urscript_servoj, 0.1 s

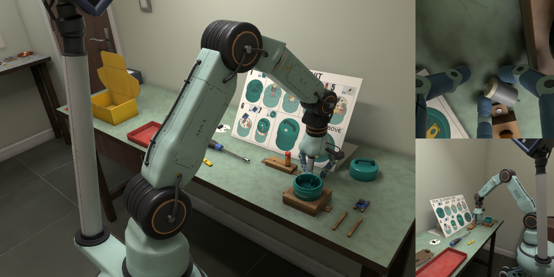R joints 13 23 100 4 46 -149, 466 -111 17, 0 1 -100, -68 73 0, 37, tips 0 -27 147, 23 13 147, -23 13 147. Torso joints 146. Base. Camera -364 -526 687, 60 63 -50, 68 -73 -10
servoj([0.2315, 0.3944, 1.7516, 0.0726, 0.7978, -2.5945])
rq_move(189)
set_thumb([0.000, -0.027, 0.147])
set_index([0.023, 0.013, 0.147])
set_middle([-0.023, 0.013, 0.147])
set_torso([0.146])
set_base([0.000, 0.000, 0.0000])

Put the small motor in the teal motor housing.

rq_move(208)
set_thumb([0.000, -0.021, 0.147])
set_index([0.019, 0.010, 0.147])
set_middle([-0.018, 0.010, 0.147])
